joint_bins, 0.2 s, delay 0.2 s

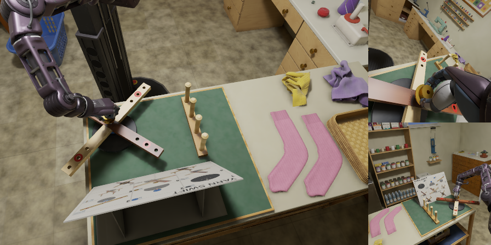R joints 52 120 -95 82 -21 67 64, 157 -549 975, 1 1 -100, 67 74 1, 23, tips 13 21 104, 20 57 106, 5 57 105, -9 36 47, -18 35 43. Torso joints 700. Base. Camera 471 -931 1678, -6 51 -86, 98 19 4

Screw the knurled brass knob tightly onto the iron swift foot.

128 128 128 128 128 128 128 27 128 128 128 128 128 128 128 128 128 128 128 128 128 128 128 128 128 128 128
